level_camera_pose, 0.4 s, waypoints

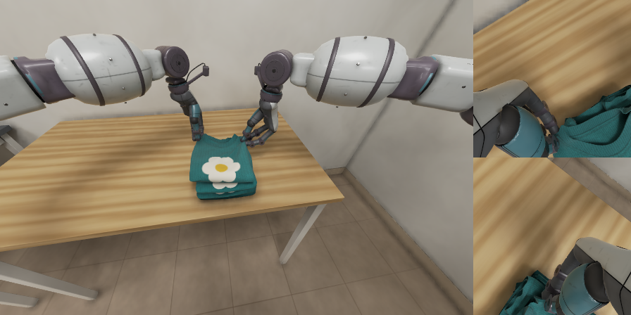R 37 347 488, -68 72 -13, 71 69 14, 0, tips 20 49 153, 30 61 154, 5 61 154. L -147 350 508, 16 79 -60, 8 -61 -79, 0, tips 22 -54 150, 31 -72 154, 6 -62 150. Base. Head -10 42. Camera 1247, 0 67 74, 100 0 0
R509587372432572487571569514000t500500500i500500500m500500500 L463588377516579440508439421000t500500500i500500500m500500500 B500500500 E500500

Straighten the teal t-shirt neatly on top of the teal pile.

R510587375t506535484i498477489m501489494 Lt504477489i498522491m500502499
